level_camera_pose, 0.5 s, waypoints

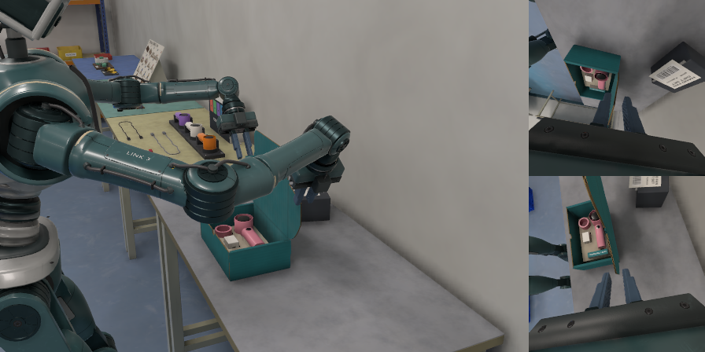R 86 486 1103, -20 86 48, 92 0 38, 21. L -61 502 1460, 23 79 -57, 93 0 38, 21. Base. Camera 706, 0 36 93, 100 1 0
R522621526480586548592500538021 L485626615523579443593500538021 B500500500

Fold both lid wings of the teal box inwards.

R519630530482586549594500534012 L487633609527579445590500543013
